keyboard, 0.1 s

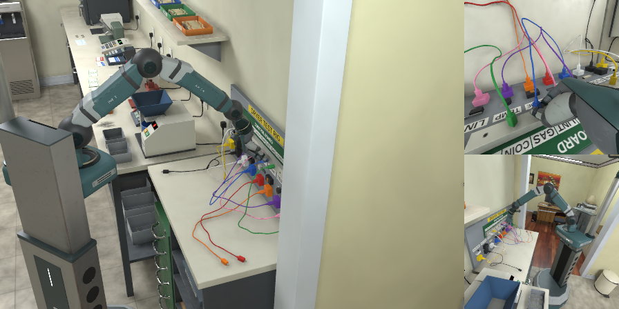R 132 943 1625, 81 53 -27, -29 75 59, 0, tips 26 44 121, 15 64 126, 7 45 62. Base. Camera 2007, 0 50 87, 100 0 0

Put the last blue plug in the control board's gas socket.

> a1 w1 thumb 1 -6 4 index -2 8 6
